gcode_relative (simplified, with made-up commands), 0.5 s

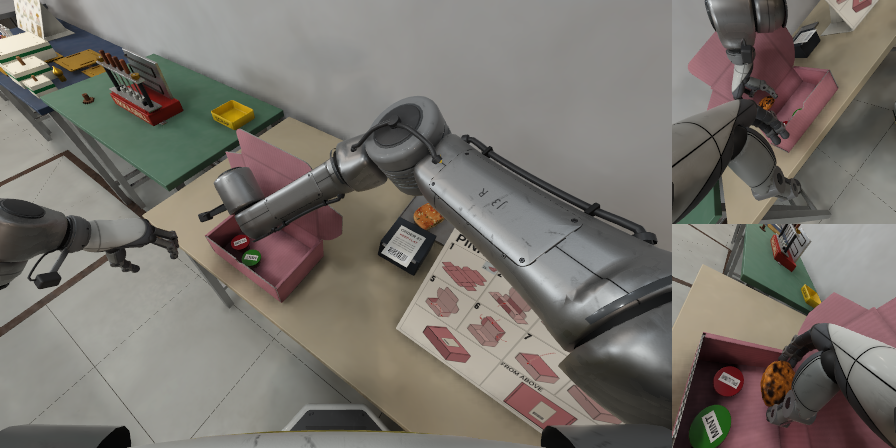R 634 236 123, 5 -7 -100, 92 40 2, 65, tips 12 8 134, 26 89 135, 7 91 135, -11 46 63. L 463 410 172, 8 5 -100, -58 82 -1, 62, tips 12 -12 134, 26 -90 135, 7 -90 136, -11 -43 71. Base. Head 0 52. Camera 130 5 732, 61 0 -79, 0 -100 0

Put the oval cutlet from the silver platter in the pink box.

T1 G91 G1 X3.5 Y-2.1 Z-79.5 A0.0 B0.0 C0.0 S50.6
T2 G91 G1 X0.2 Y-0.4 Z0.0 A0.0 B0.0 C0.0 S62.3
